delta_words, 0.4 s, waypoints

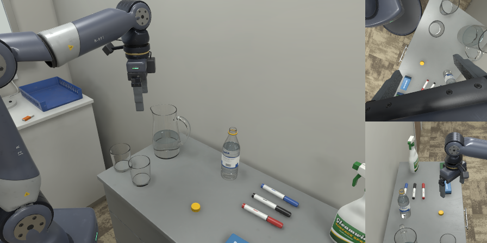R -124 324 704, 0 100 0, -3 0 100, 110. Camera 704, -1 50 87, 100 2 0

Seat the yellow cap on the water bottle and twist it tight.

R right 6 down 10 near 2 ccw 4 close 16
